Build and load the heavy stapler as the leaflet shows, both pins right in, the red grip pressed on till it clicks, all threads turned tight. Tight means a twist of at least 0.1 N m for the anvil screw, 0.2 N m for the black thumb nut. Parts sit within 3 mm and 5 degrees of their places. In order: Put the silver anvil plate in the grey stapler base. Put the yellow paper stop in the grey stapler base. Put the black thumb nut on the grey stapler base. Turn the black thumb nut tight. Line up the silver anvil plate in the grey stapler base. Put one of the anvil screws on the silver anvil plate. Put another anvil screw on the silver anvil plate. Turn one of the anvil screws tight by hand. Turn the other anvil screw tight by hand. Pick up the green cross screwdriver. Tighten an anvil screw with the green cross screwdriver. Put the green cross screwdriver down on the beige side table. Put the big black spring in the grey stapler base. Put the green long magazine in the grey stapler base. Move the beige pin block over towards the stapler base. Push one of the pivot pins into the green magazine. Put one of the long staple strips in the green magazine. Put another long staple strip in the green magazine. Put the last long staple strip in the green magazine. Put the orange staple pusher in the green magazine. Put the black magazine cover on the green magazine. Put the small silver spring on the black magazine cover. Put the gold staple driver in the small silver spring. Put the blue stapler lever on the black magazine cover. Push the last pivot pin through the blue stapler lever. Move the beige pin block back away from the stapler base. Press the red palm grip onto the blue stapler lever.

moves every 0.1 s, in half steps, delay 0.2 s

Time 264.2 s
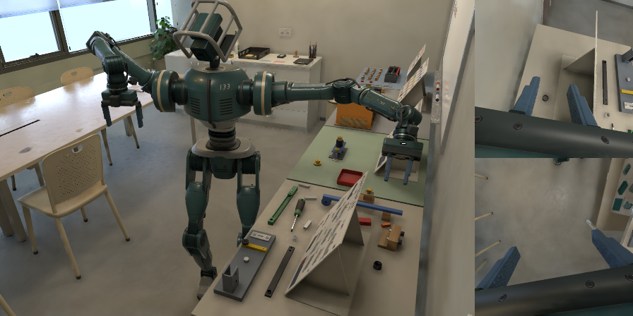C528 R394630567500600501598500482110e362570634 L614653495469571436410500544043e598614597

R500538500e500540500 L500538500e500540500
R500538500e500540500 L500538500e500540500
R500540500e500540500 L500542500e500540500
R500538500e500540500 L500540500e500540500
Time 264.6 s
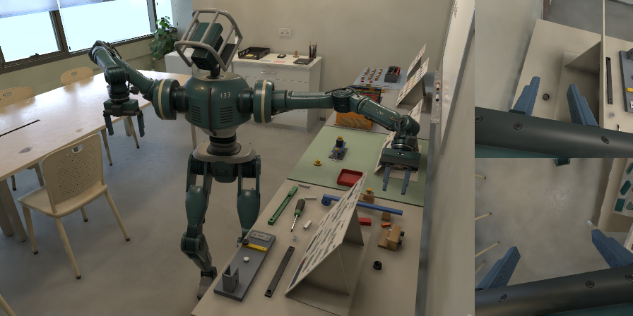C528 R394640567500600501598500482110e362579634 L614663495469571436410500544043e598623597

R500540500e500540500 L500540500e500540500
R500540500e500540500 L500540500e500540500
R500542500e500540500 L500540500e500540500
R500538500e502540501 L500538500e500540500
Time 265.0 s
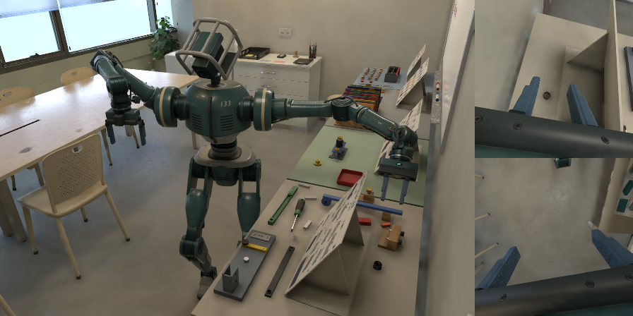C528 R394648567500600501598500482110e362588634 L614671495469571436410500544043e598632597

R500542500e500542500 L500542500e500542500
R500542500e500542500 L500542500e500542500
R501540498e500540500 L500540500e500540500
R500538500e500540500 L500540500e500540500
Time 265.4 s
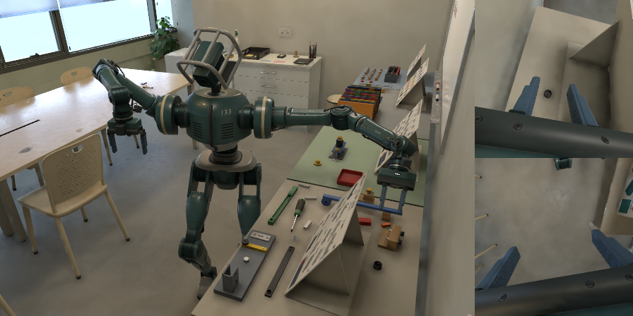C528 R394658567500600501598500482110e362597634 L614681495469571436410500544043e598641597

R500540500e500540500 L500540500e500540500
R500540500e500540500 L500540500e500540500
R500540500e500540500 L500538500e500540500
R500538500e500540500 L500538500e500540500
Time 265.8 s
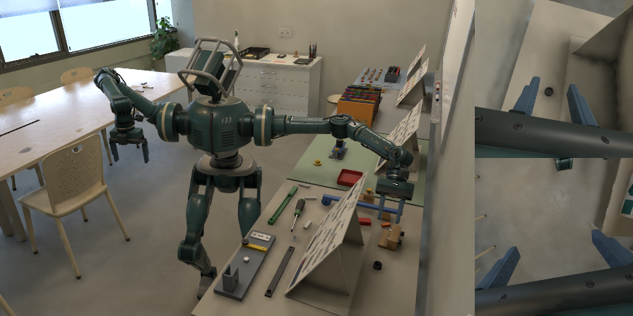C528 R394667567500600501598500482110e362606634 L614690495469571436410500544043e598650597

R500532500e502538501 L500534500e500538500
R500522500e503532503 L500524500e500532500
R500514500e502520501 L500512500e500518500
L500504500
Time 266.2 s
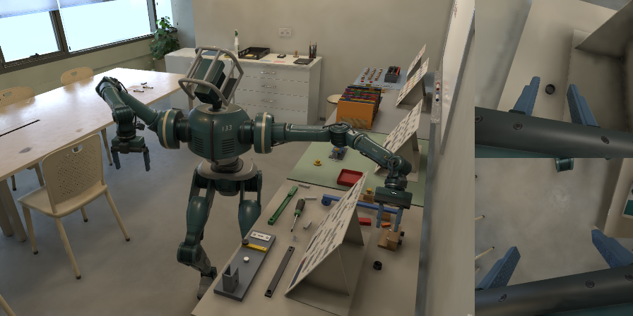C528 R394675567500600501598500482110e362615634 L614697495469571436410500544043e598659597

hold
hold
hold
hold
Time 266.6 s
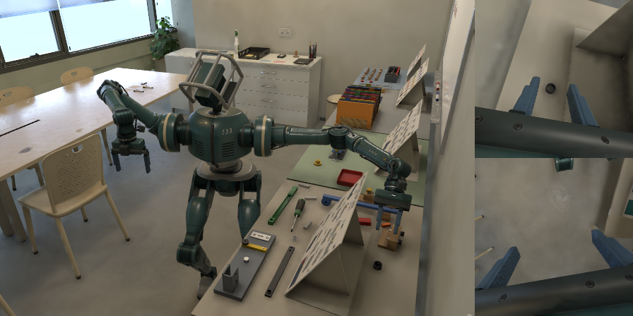C528 R394677567500600501598500482110e362617635 L614700495469571436410500544043e598661597

R500502500 L500504500
R500512500e500512500 L500514500e500514500
R500530500e500530500 L500528500e500530500
R500544500e500542500 L500544500e500540500
R500552500e498544499 L500552500e500544500
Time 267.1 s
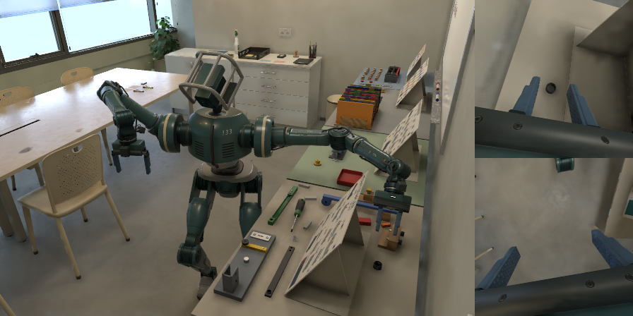C528 R394679567500600501598500482110e362618634 L614702495469571436410500544043e598662597

R500550500e498542499 L500550500e500544500
R500542500e500540500 L500542500e500542500
R500538500e500540500 L500538500e500540500
R498532499e502538501 L500534500e500538500
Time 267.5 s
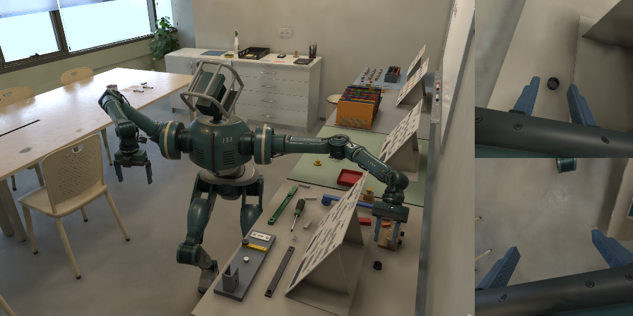C528 R394690567500600501598500482110e362628634 L614713495469571436410500544043e598672597

R498522499e504532501 L500522500e500532500
R500508500
hold
hold
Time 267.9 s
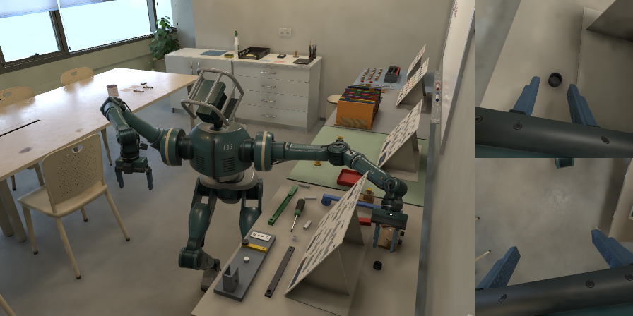C528 R394696567500600501598500482110e362636635 L614719495469571436410500544043e598680597

hold
hold
L491514489
L482526477
L478530472e487492470
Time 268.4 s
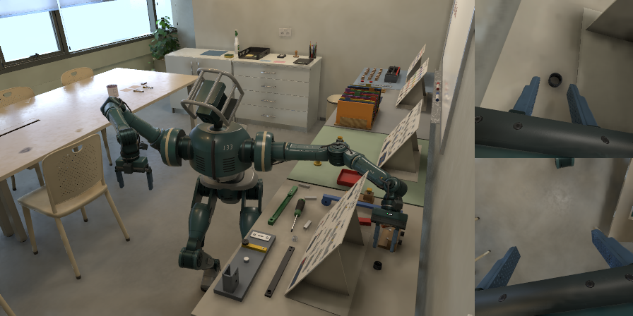C528 R394696567500600501598500482110e362636635 L614719495469571436410500544043e598680597

L480530472e485492470
L485528480500500500500e487494475
L495528490
L499524497
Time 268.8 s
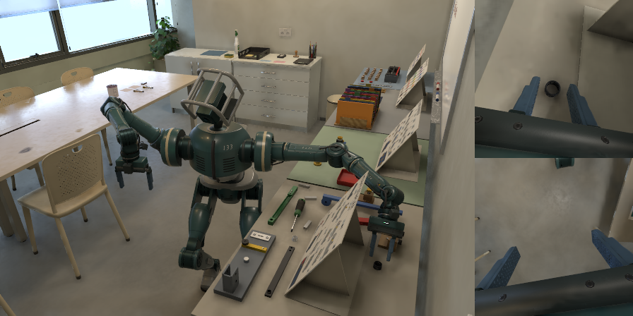C528 R394696567500600501598500482110e362636635 L609724489469571437410500544043e595679592

L500522500
L500512500
L500504500
hold
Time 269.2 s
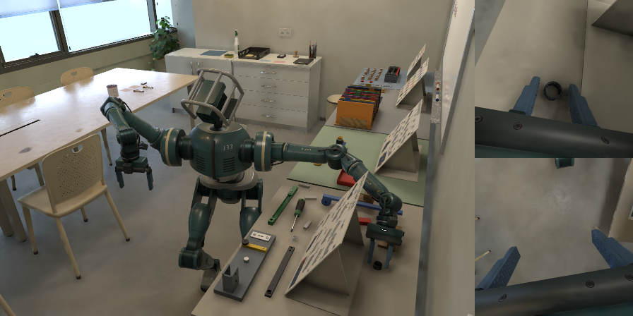C528 R394696567500600501598500482110e362636635 L609730488469571437410500544043e594680590

L500500500500500500475
hold
hold
hold
